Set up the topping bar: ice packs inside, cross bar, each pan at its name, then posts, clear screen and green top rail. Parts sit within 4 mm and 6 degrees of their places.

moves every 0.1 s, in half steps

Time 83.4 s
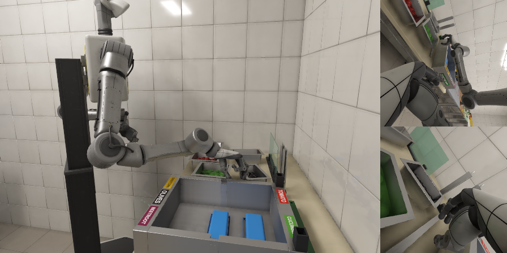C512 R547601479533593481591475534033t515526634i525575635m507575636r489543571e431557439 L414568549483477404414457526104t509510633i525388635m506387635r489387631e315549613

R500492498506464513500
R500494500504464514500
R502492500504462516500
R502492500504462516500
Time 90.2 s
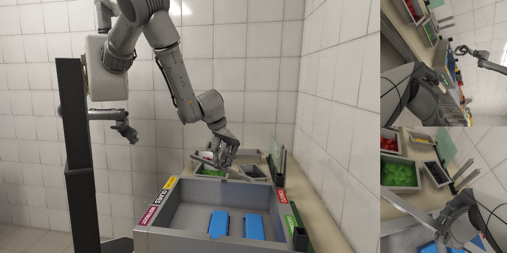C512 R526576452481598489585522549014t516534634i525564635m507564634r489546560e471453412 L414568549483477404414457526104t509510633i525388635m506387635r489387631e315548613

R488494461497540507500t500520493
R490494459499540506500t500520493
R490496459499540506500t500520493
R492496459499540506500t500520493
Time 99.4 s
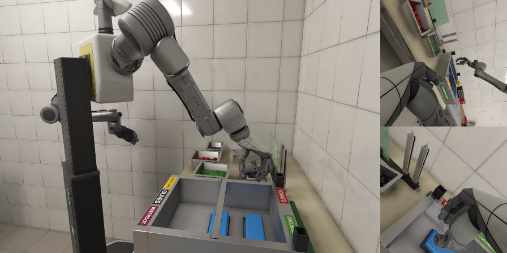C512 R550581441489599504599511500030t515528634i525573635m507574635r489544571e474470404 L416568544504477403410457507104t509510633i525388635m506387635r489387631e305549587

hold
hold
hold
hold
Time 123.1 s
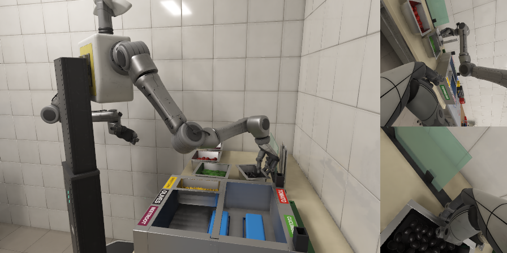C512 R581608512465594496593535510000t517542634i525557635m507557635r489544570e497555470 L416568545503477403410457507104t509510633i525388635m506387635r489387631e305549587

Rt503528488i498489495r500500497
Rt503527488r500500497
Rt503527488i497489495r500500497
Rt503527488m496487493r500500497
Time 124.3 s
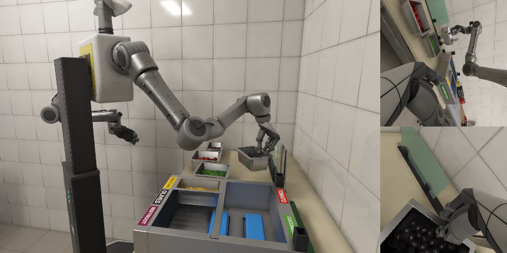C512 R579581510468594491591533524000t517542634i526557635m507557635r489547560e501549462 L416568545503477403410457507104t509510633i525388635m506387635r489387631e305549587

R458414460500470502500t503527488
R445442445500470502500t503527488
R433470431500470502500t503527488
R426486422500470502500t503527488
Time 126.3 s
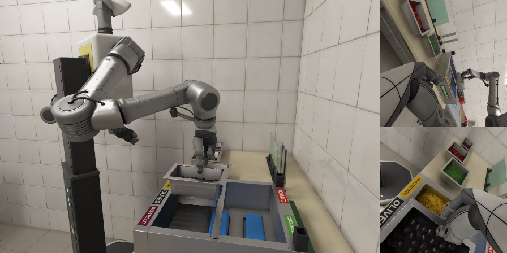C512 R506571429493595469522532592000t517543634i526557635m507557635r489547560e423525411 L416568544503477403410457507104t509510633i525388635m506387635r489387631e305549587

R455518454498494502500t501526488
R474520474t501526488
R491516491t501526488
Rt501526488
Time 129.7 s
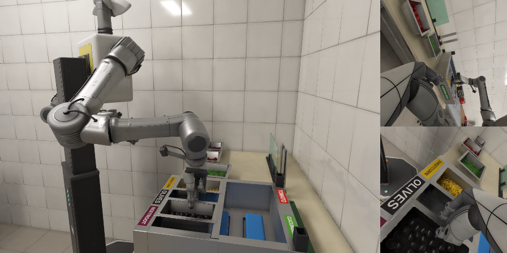C512 R501596424496597475517525595003t517540634i525560635m507559635r489547560e417532417 L416568544503477403410457507104t509510633i525388635m506387635r489387631e305549587

R498492502535502493500t499494500i500507500m500508500r500498503
R500490500537502492500t498490500i500511500m500511500r500497507
R500490500537502492500t498488500i500511500m500512500r500497507e505514509
R500490502537502492500t499493500r500499506
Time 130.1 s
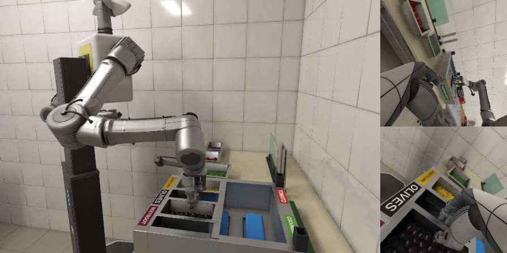C512 R501594425501600502519498598024t515530634i525570635m507570635r489544566e417533418 L416568544503477403410457507104t509510633i525388635m506387635r489387631e305549587

R500492500538502494500r500500504
R500492498538502494500r500500503
R499492496536502495500
R500492498533502493500
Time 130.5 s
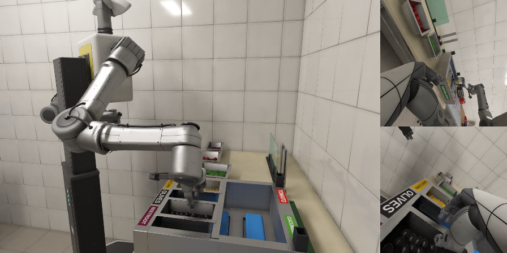C512 R501593425505596528519472594030t515527634i525573635m507574635r489544570e420536420 L416568544503477403410457507104t509510633i525388635m506387635r489387631e305549587

R502494514521502495500r500500501
R505496532
R506498544
R507498547
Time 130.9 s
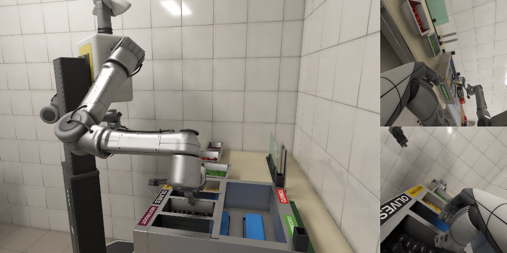C512 R502592430508593537519462591031t515526634i525573635m507574635r489544571e420538421 L416568544503477403410457507104t509510633i525388635m506387635r489387631e305549587

R507498547t500502500
R509498545
R507500535t501503500
R504500524
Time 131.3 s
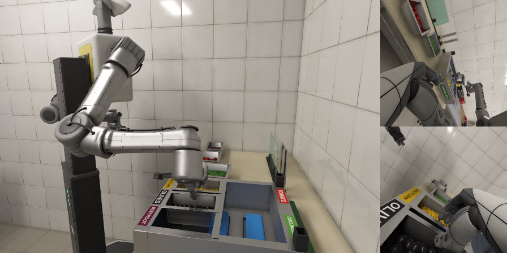C512 R503592438508593537519463591031t515527635i525573635m507574635r489544571e418540424 L416568544503477403410457507104t509510633i525388635m506387635r489387631e305549587

R502498512
Rt500502499
R500494502
R500490498
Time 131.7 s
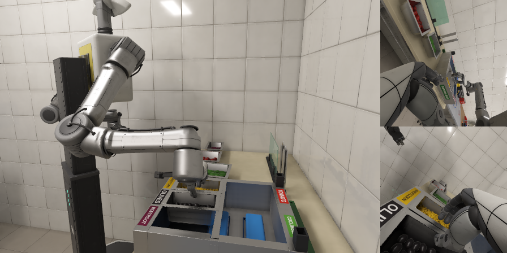C512 R503592439508593537519462591029t515528634i525573635m507574635r489544571e418541424 L416568544503477403410457507104t509510633i525388635m506387635r489387631e305549587

R498476498
R498468500t500499500
R498476502
hold
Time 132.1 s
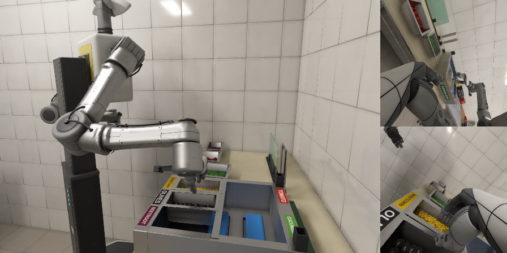C512 R503587439508593537519463591029t515528634i525573635m507574635r489544571e417539423 L416568544503477403410457507104t509510633i525388635m506387635r489387631e305549587

hold
hold
R502480512
R502464524498498500500i500499500m500499500
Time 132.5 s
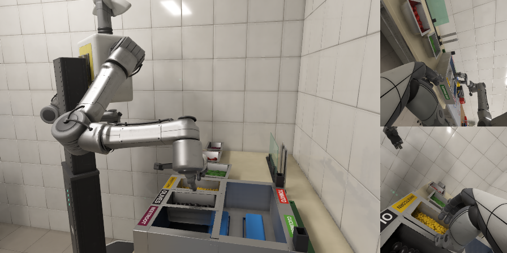C512 R503585440508593537519462591030t515528634i525573635m507574635r489544571e417538422 L416568544503477403410457507104t509510633i525388635m506387635r489387631e305549587

R500460555494490501500t500502500m499498500
R500466583492482501500t500508498i500496499m499496498r500500498
R500478597488474502500t500500501i501500500m500499500r500499500
R502488597484470502500i500501501m500501501
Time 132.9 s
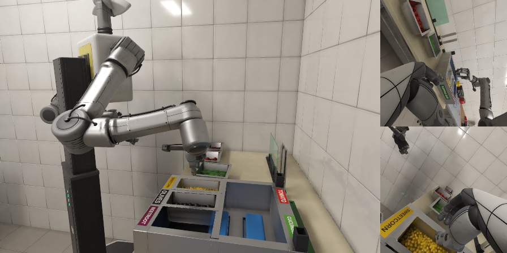C512 R503579456502595530506470595024t515531634i526572635m507571635r489543571e418537421 L416568544503477403410457507104t509510633i525388635m506387635r489387631e305549587

R502496597482468501500i500502501m500502501r500500501
R502500595482466501500t500499500m500501500
R500504593484466498500
R500506593483466496500
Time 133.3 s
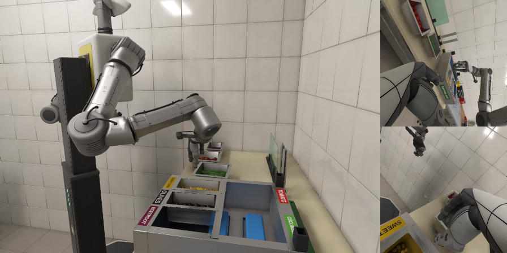C512 R503580474497598517483483597028t515529634i526573636m507573635r489543571e428539420 L416568544503477403410457507104t509510633i525388635m506387635r489387631e305549587

R498506593483468496500
R498508593483468494500e573524515
R497508591485466494500e576528523
R498508593485466492500e583528528
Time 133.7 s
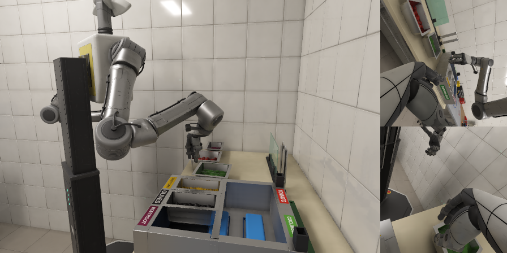C512 R503582493498600504459495591028t515529634i526573636m507573635r489543571e443543423 L416568544503477403410457507104t509510633i525388635m506387635r489387631e305549587

R497510591485466492500e586526534
R497510591487466492500e587528542
R497510591486466490500e587528552
R495510592486468488500e587526558
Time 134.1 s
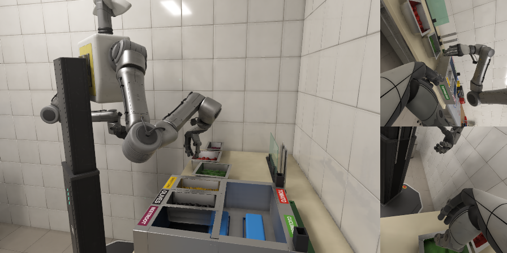C512 R503585511505600493439509579028t515529634i526573636m507573635r489543571e462549431 L416568544503477403410457507104t509510633i525388635m506387635r489387631e305549587

R495510592488468488500e599510552
R495510590488466488500e599504556
R495510588490466487500e595504567
R493512590492466487500e592500573
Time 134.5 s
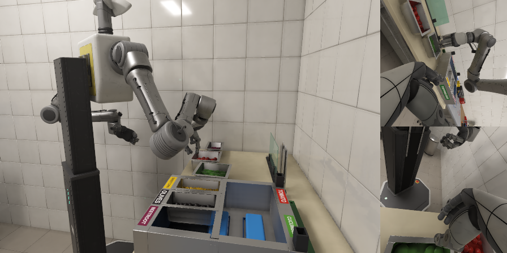C512 R502587529517598486423522560028t515529634i526573636m507573635r489543571e482551444 L416568544503477403410457507104t509510633i525388635m506387635r489387631e305549587

R493512590492468485500e581504583
R493512588492468485500e578500588
R491514588494466485500e572496590
R493514586494466485500e562496594
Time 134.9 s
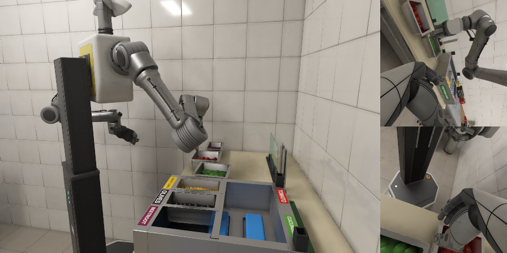C512 R502590547531594485414534539028t515529634i526573636m507573635r489543571e499551462 L416568545503477403410457507104t509510633i525388635m506387635r489387631e305549587

R493516590496468484500e561490598
R494520594496470486500e547492602
R495524590499480490500e526502595
R496524580501488494500e506510580
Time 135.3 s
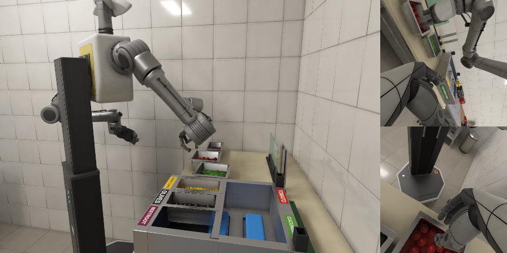C512 R502595566541590489412543522028t515529634i526573636m507573635r489543571e508550483 L416568545503476403410457507104t509510633i525388635m506387635r489387631e305549587

R496522553
R496518529
R497510508
hold
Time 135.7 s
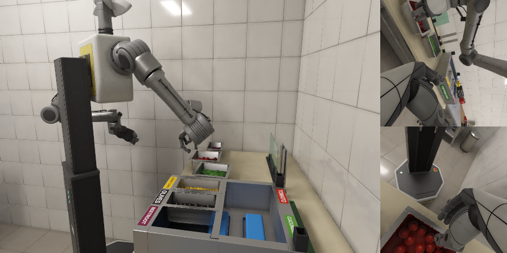C512 R501598572542590490412543521028t515529634i526573636m507573635r489543571e508551491 L416568545503476403410457507104t509510633i525388635m506387635r489387631e305549587

hold
R500500498500500500500
hold
R498510498
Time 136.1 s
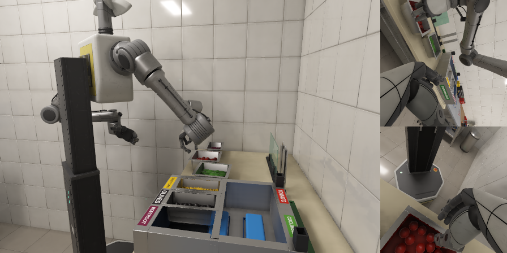C512 R501598572542590490412543521028t515529634i526573636m507573635r489543571e508551491 L416568545503477403410457507104t509510633i525388635m506387635r489387631e305549587

R497520496
R499530496500498500500
R499534496t500502500i500497500m500498500
R498532498t501505500i500494500m500495500
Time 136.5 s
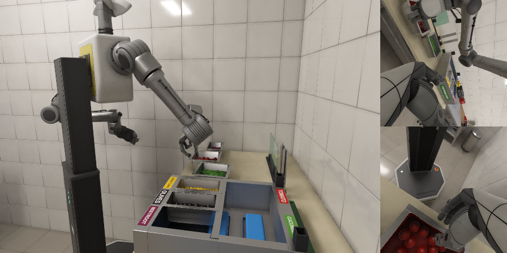C512 R501605572542590490412543520026t515530634i526571636m507572635r489543571e506552490 L416568545503477403410457507104t509510633i525388635m506387635r489387631e305549587

R498524498i500494500
R500516498t501504500i500493500m500495500
R500508498t501504500i500493499m500495500
R502502498t500499500i500493499m500495500
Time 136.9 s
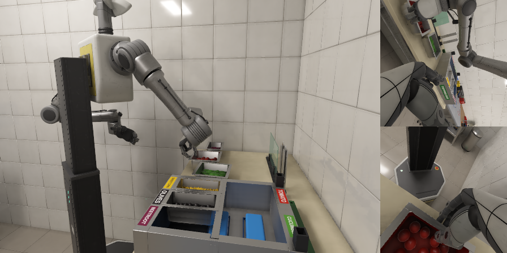C512 R502608572542590490412543520014t516534634i526562635m507565635r489543571e505553490 L416568545503477403410457507104t509510633i525388635m506387635r489387631e305549587

Rt500499500i500494500m500495500
R502498498i500496500m500495500
R502498498i500495500m500495500
R502498498m500495500
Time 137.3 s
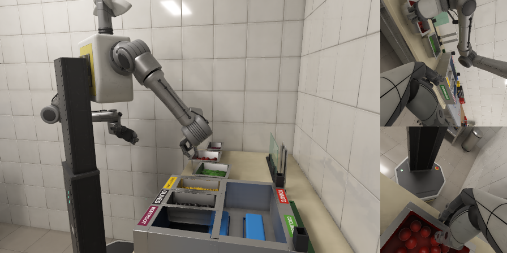C512 R502608572542590490412543520009t516533634i526556636m507559635r489543571e506553489 L416568545503477403410457507104t509510633i525388635m506387635r489387631e305549587

R502500498t500502500i500499500m500499500
Rt501511497i499496498m500497498r500500499
Rt502521493i497491496m499493495r500500497
Rt503529488i496486494m499488493r500500497
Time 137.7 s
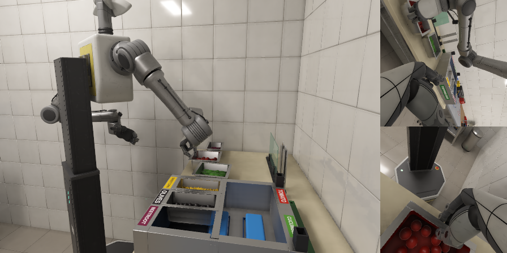C512 R503608571542590490412543520000t517539633i525555635m506555633r489544569e506553489 L416568545503477403410457507104t509510633i525388635m506387635r489387631e305549587

Rt503528488i496485493m499488494r500500497
Rt503527488r500500497
Rt503528488r500500497
Rt503528488r500500497
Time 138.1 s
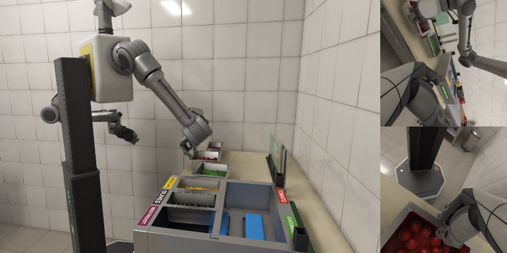C512 R503608571542590490412543520000t517539633i527553635m507555634r489544566e506553489 L416568545503477403410457507104t509510633i525388635m506387635r489387631e305549587

Rt503528488r500501497
R496498499t503529487r500501497
Rt503529487r500501497
Rt503529487
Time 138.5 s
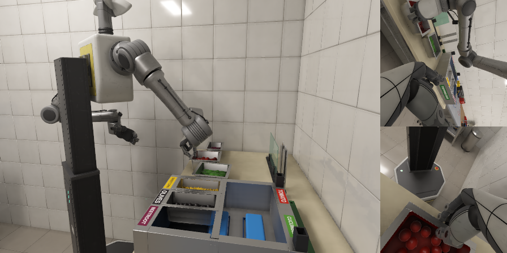C512 R502608571541590490412543520000t517539633i527553634m506555634r489545562e506553489 L416568545503477403410457507104t509510633i525388635m506387635r489387631e305549587

R498498498t503529487r500501498
Rt503529487
Rt503529487r500502499
R498486498t503529487
R498468498t503529487
R500438498500504498500t503529487
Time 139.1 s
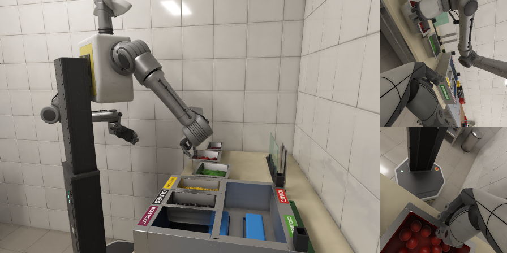C512 R502606571541591490412542520000t517539633i528553634m507555634r489547560e506552489 L416568545503477403410457507104t509510633i525388635m506387635r489387631e305549587

R501412496500510498500t503529487m499488493
R502388490500518498500t503529487e542460500
R506380483500526498500t503529487e562438495
R512384472498532498500t503529487e568424482
